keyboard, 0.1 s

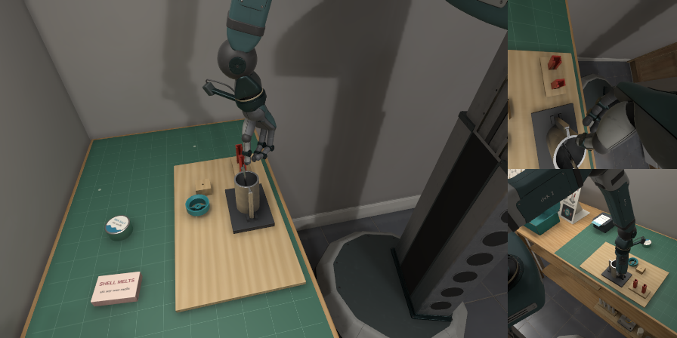R -9 441 552, -17 88 -44, 66 44 61, 10, tips 15 21 124, 21 48 121, 5 43 113. Camera 576, -2 65 76, 100 3 0

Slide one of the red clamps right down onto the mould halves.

> a5 f1 w7 k2 q8 j2
